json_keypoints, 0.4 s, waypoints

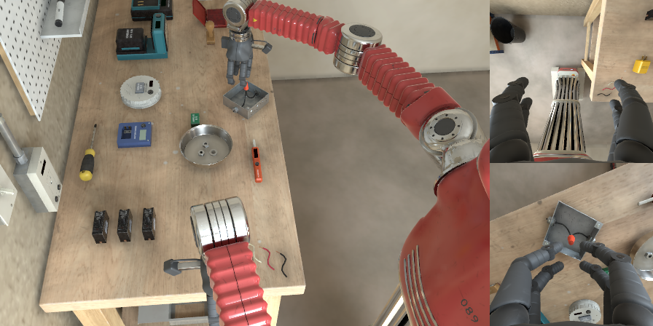R 388 -776 104, 0 0 -100, 31 95 0, 25, tips 18 -20 147, 18 21 147, -18 21 147, -18 -21 147. L 470 -39 249, 0 0 -100, 0 -100 0, 126, tips 18 74 147, 18 -74 147, -18 -74 147, -18 74 147. Camera 468 302 1055, -6 -62 -78, -100 8 1
{"right": {"points": [388.2, -776.0, 224.1, 381.1, -797.4, 104.1, 395.0, -754.5, 104.1], "thumb": [18.4, -20.2, 146.6], "index": [18.4, 20.9, 146.6], "middle": [-18.4, 20.9, 146.6], "ring": [-18.4, -20.9, 146.7]}, "left": {"points": [470.5, -39.0, 369.3, 470.3, -112.1, 249.3, 470.3, 34.0, 249.3], "thumb": [18.4, 74.0, 146.6], "index": [18.4, -74.1, 146.5], "middle": [-18.4, -74.1, 146.5], "ring": [-18.4, 74.1, 146.5]}}

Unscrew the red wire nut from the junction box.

{"right": {"points": [379.6, -786.8, 202.3, 367.8, -793.8, 82.3, 391.1, -779.5, 82.3], "thumb": [18.4, -16.2, 146.4], "index": [18.4, 16.9, 146.4], "middle": [-18.4, 16.9, 146.4], "ring": [-18.4, -16.9, 146.6]}, "left": {"points": [470.3, -38.9, 369.4, 470.1, -112.0, 249.4, 470.1, 34.1, 249.5]}}
